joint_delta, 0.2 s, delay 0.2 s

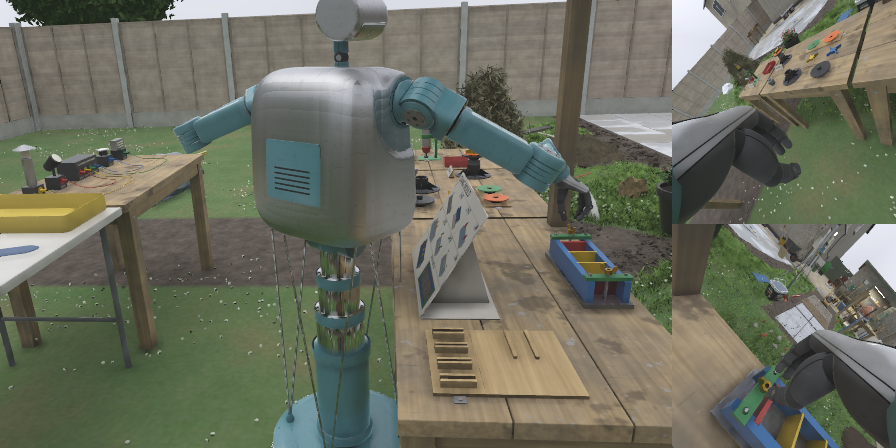R joints 39 53 -42 87 25 -74 73, 532 -456 130, 1 0 -100, 70 -72 1, 23, tips 15 27 125, 22 66 125, 4 65 125. L joints -47 53 62 131 71 -71 7, 302 479 269, -1 1 -100, -100 0 1, 24, tips 15 -27 124, 21 -66 125, 4 -66 125. Torso joints 369. Base. Camera -1071 -901 655, 72 61 -32, 63 -77 -4

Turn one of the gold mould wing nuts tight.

R474565501542583619352500t500500500i500500500m500500500 L500500500500500500500501t500500500i500500500m500500500 B500500500
